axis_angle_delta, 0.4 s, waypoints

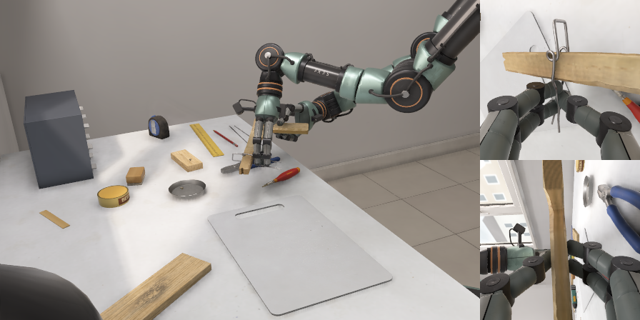R 586 98 855, 30 95 0, 1 0 -100, 9, tips 0 -13 145, 12 13 146, -12 13 147. L 555 314 852, -6 50 -87, 18 -85 -50, 0, tips 0 4 145, 12 -5 146, -12 -6 147. Camera 149 1296 1302, 39 -83 -39, -91 -41 -6

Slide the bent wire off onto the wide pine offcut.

right position: 0.0 0.0 0.0; rotation: 0.96 0.28 -0.02 0.1; gripper: 0.0; thumb: 0.0 2.4 -1.3; index: 0.0 -1.8 -0.8; middle: 0.0 -2.3 -1.1
left position: -0.1 0.6 0.1; rotation: -0.23 0.97 -0.01 3.3; thumb: 0.0 -0.8 -0.4; index: 0.0 0.6 -0.2; middle: 0.0 0.6 -0.3
